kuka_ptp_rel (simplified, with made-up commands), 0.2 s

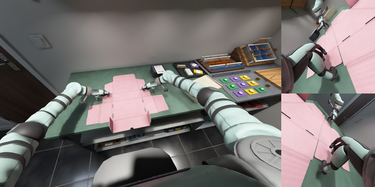R joints 56 39 -60 50 140 -62 -64, 574 -175 14, 5 20 -98, 25 95 21, 31, tips 13 9 91, 13 69 91, 5 37 62. L joints 51 34 -44 52 124 -68 -57, 572 161 13, 6 -20 -98, -26 94 -21, 31, tips 13 -9 91, 13 -69 92, 5 -36 63. Torso joints 315. Base. Head -11 47. Camera 102 -16 590, 62 -13 -77, -20 -98 1

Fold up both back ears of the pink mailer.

R: PTP_REL {A1 -0.44, A2 -0.81, A3 0.28, A4 -1.07, A5 -0.03, A6 -0.21, A7 -0.98}
R: GRIP(30.7)
L: PTP_REL {A1 -0.80, A2 -0.16, A3 0.00, A4 0.44, A5 -0.60, A6 0.89, A7 -0.26}
L: GRIP(30.6)
